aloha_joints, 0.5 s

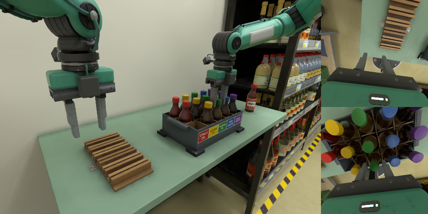R joints 59 38 -99 117 54 -77 85, 398 -123 146, 1 1 -100, 0 -100 -1, 44. L joints 72 72 -113 127 -121 63 -112, 367 341 182, 0 0 -100, 8 -100 0, 44. Torso joints 858. Base. Camera 7 407 353, 77 -53 -35, -56 -83 2
[1.263, 1.253, -1.967, 2.211, -2.103, 1.101, -1.958, 0.40, 1.022, 0.667, -1.725, 2.048, 0.940, -1.349, 1.481, 0.40, 0.858, 0.000, 0.000, 0.000]

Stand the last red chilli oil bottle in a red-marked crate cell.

[1.263, 1.252, -1.966, 2.211, -2.103, 1.101, -1.957, 0.40, 1.073, 0.704, -1.682, 2.126, 1.008, -1.410, 1.483, 0.40, 0.858, 0.000, 0.000, 0.000]
